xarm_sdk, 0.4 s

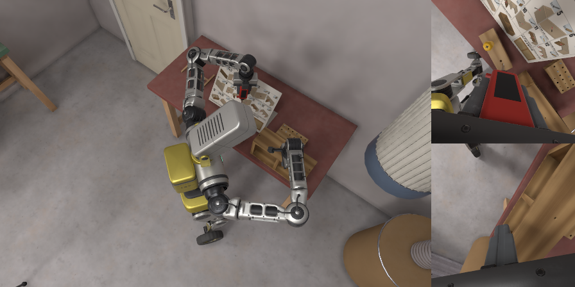R 413 -76 282, 0 -1 -100, 22 98 -1, 0. L 324 309 400, -1 2 -100, 96 -29 -2, 42. Base. Camera -26 -483 1580, 10 42 -90, 96 -27 -2
right.set_servo_cartesian([413.0, -75.7, 281.7, -179.7, 0.1, 167.2])
right.set_gripper_position(0)
left.set_servo_cartesian([323.6, 308.7, 400.4, -179.0, -0.6, 73.2])
left.set_gripper_position(323)
base.move(0.0, 0.0, 0.0)

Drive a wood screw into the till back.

right.set_servo_cartesian([414.6, -77.5, 280.9, -179.8, -0.1, 167.2])
left.set_servo_cartesian([325.8, 306.8, 401.3, -178.8, -0.7, 73.2])
left.set_gripper_position(246)
base.move(32.0, -3.1, -9.8)
